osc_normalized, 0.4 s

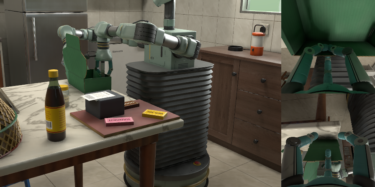R 502 -251 60, 1 63 -78, -86 41 31, 60, tips 0 -38 147, 33 19 147, -33 19 147. L 458 36 53, 1 0 -100, 49 -87 0, 0, tips 0 5 145, 6 -3 145, -8 -5 146. Base. Camera 1194 1570 453, -51 -81 -27, -85 53 2

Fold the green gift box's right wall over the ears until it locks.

[0.008, 0.311, 0.145, -0.081, 0.004, 0.000, 0.16, 0.000, 0.000, 0.000, 0.000, 0.000, 0.000, 0.000, 0.000, 0.000, 0.000, -0.001, -0.004, -0.007, 0.001, -0.015, 0.61, 0.000, 0.000, 0.000, 0.000, 0.000, 0.000, 0.000, 0.000, 0.000, 0.000, 0.000, 0.000]
